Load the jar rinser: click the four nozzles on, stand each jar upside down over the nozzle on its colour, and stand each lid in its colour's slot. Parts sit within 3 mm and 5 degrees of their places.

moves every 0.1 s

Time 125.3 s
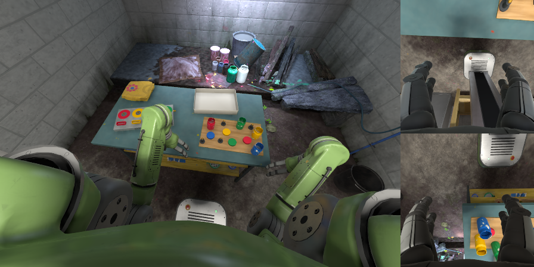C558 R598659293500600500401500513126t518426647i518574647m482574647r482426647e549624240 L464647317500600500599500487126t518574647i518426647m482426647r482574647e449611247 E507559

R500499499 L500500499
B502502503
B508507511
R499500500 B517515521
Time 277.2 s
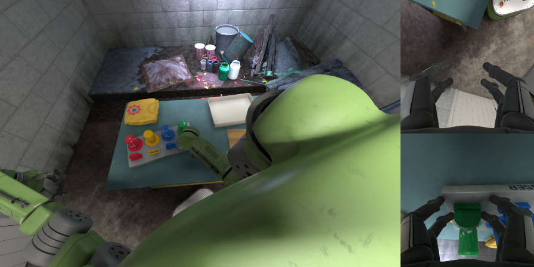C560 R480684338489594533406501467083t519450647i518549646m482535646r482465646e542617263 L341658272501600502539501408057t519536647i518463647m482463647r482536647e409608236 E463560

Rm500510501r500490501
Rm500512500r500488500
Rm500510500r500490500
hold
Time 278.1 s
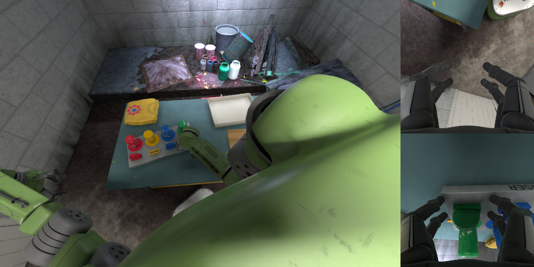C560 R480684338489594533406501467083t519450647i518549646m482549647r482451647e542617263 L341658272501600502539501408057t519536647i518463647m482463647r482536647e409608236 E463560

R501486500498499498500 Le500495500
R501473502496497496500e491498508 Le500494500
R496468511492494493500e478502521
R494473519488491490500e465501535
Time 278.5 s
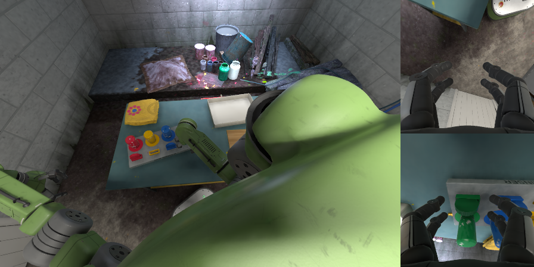C560 R480678339493596527407504463083t519450647i518549646m482549647r482451647e538618266 L341659272501600502539501408057t519536647i518463647m482463647r482536647e409608236 E463560

R493473525486490489500e459493544
R497479526486489488500e462493545
R508485526486488490500e470493541
R520489525487488492500
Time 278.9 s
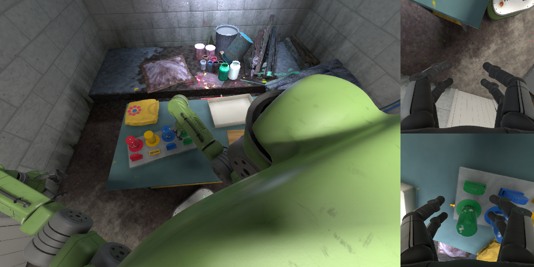C560 R481669350506600505416508446083t519450647i518549646m482549647r482451647e524616283 L342660272501600502539501408057t519536647i518463647m482463647r482536647e410608236 E463560

R537495521488487494500
R550500517490486497500
R558505513492487500500
R559507511494488501500
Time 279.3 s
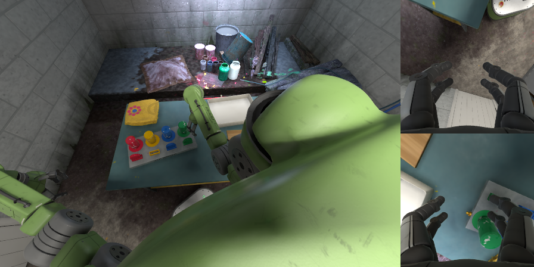C560 R500670357509599493428502430083t519450647i518549646m482549647r482451647e523614290 L341660272501600502539501408057t519536647i518463647m482463647r482536647e409608236 E463560

R559509509495489501500
R558509508496489501500
R558509505497489502500
R559508503498489503500
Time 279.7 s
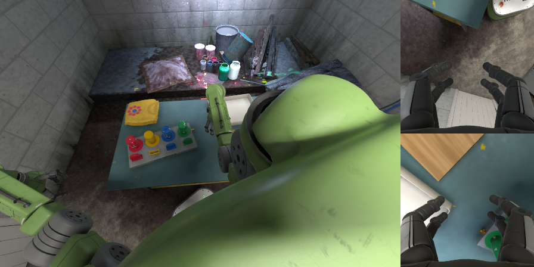C560 R524673360507599488441495420083t519450647i518549646m482549647r482451647e528617291 L341660272501600502539501408057t519536647i518463647m482463647r482536647e409608236 E463560

R560509500499490503500
R559509497500490502500
R558508493500490502500
R558508489501489502500
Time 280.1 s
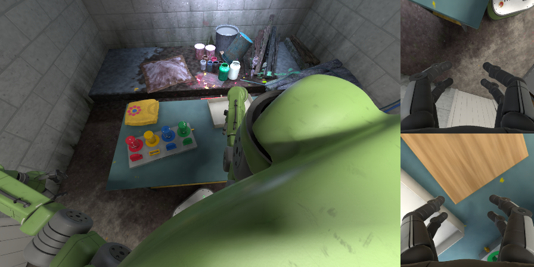C560 R548677358504599488453491412083t519450647i518549646m482549647r482451647e533621290 L341660272501600502539501408057t519536647i518463647m482463647r482536647e409608236 E463560

R557508485502489502500
R556508482503489501500
R556508480504490501500
R555509478505490501500
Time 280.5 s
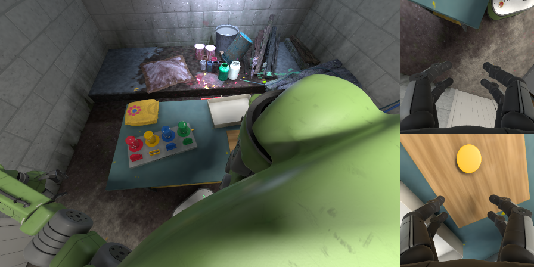C560 R568680352502600492466493406083t519450647i518549646m482549647r482451647e537626287 L341660272501600502539501408057t519536647i518463647m482463647r482536647e409608236 E463560

R554509476505489501500
R552509476505490501500
R544509479504491500500
R534509484503493500500
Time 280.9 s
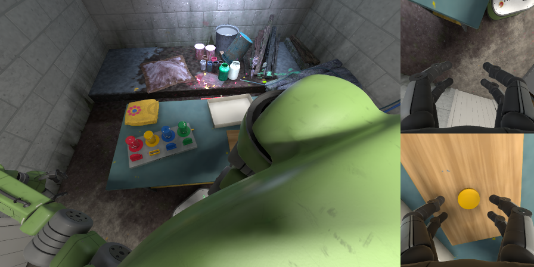C560 R590684343500600499481499402083t519450647i518549646m482549647r482451647e540629285 L341660272501600502539501408057t519536647i518463647m482463647r482536647e409608236 E463560

R519506491502496499500
hold
R501500499
hold
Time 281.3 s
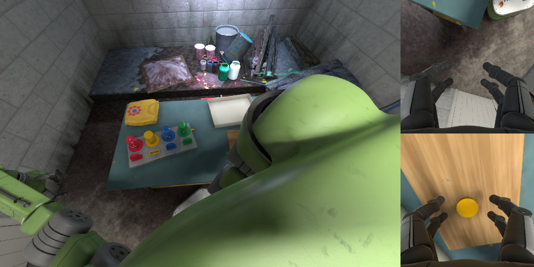C560 R593686341500600500484500401083t519450647i518549646m482549647r482451647e541630285 L341660272500600502539501408057t519536647i518463647m482463647r482536647e409608236 E463560

R500501499t500504500i500497500m500498500r500502500
R499509500t500510500i500491500m500492500r500508500
R499517501t500512500i500488500m500488500r500512500
R499519501i500488500m500488500r500512500
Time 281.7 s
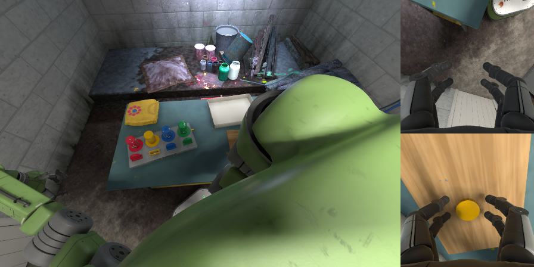C560 R593689342500600500483500401066t519459647i518542646m482543647r482457647e541631285 L341660272500600502539501408057t519536647i518463647m482463647r482536647e409608236 E463560

R500515500t500508500i500488500m500488500r500512500
R500509499t500502500i500496500m500496500r500504500
Rt500512498i500485497m500485497r500515497
R500501499t500520495i500474492m500473492r500527492
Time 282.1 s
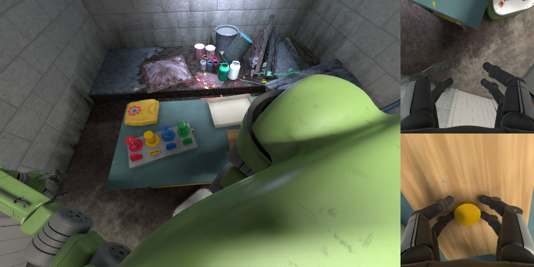C560 R593693342500600500483500401039t519472646i518526645m482533646r482467646e541632285 L341660272500600502539501408057t519536647i518463647m482463647r482536647e409608236 E463560

Rt500523493i500469489m500467488r500533488
Rt500494502i500509503m500497500r500503500
Rm500498501
Rm500497501r500503501
